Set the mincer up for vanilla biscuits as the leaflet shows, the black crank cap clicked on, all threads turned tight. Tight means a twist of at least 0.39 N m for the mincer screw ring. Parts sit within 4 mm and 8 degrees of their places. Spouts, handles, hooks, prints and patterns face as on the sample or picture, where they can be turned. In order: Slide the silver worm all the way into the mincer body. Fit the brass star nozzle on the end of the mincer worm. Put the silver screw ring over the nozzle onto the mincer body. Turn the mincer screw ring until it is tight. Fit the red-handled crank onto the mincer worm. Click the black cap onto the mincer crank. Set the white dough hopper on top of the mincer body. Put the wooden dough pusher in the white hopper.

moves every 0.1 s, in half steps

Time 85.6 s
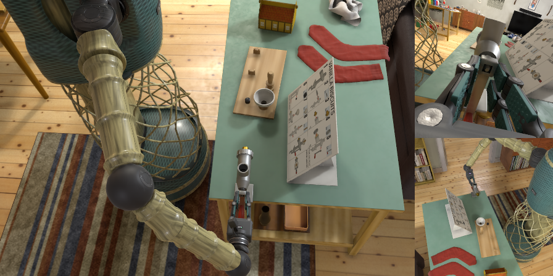C559 R506841389511512599599502489023e437734356

R501500512
R501500512
R503502513
R503502513
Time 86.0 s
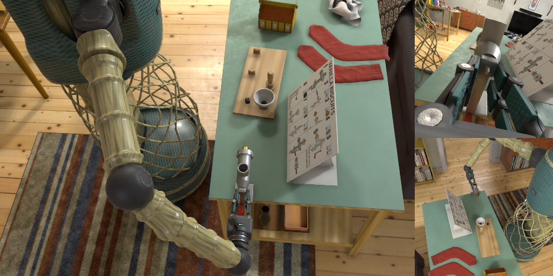C559 R506841392511513599599502489023e437734356

R499500502
hold
hold
R502500501
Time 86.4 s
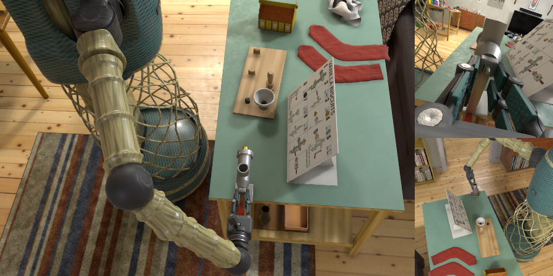C559 R506841392511513599599502489023e437734356

hold
hold
R499502502500500500519
hold
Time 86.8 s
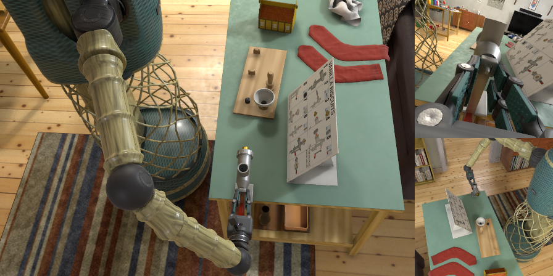C559 R506841392511513599599502489024e437734356

hold
R502500501
hold
hold
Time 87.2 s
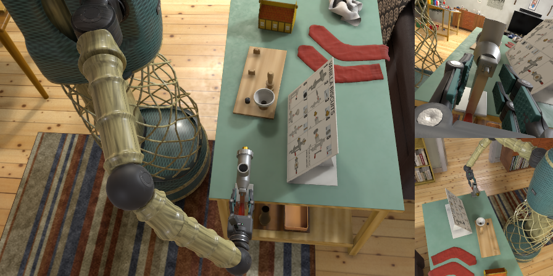C559 R506841392511512599599502489042e437734356

R498492495
R497478487
R497456480
R496436478
